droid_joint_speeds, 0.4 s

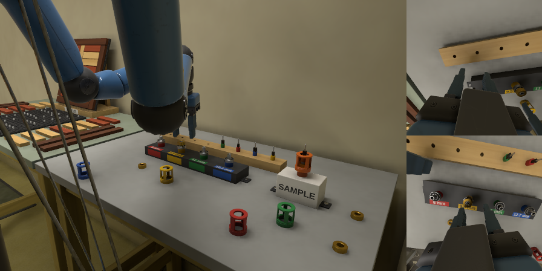R joints -36 14 96 -2 -104 15, 454 46 949, 11 4 -99, 34 -94 0, 43. L joints -4 18 87 0 -105 -16, 540 183 928, 0 0 -100, -34 -94 0, 43. Torso joints 777. Base. Camera -171 -516 1203, 75 59 -30, 61 -79 0

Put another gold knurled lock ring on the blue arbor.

[0.04, 0.09, -0.10, 0.06, -0.20, -0.03, 0.55, 0.00, 0.00, 0.01, 0.00, 0.00, 0.00, 0.55, 0.000, 0.000, 0.000, 0.000]
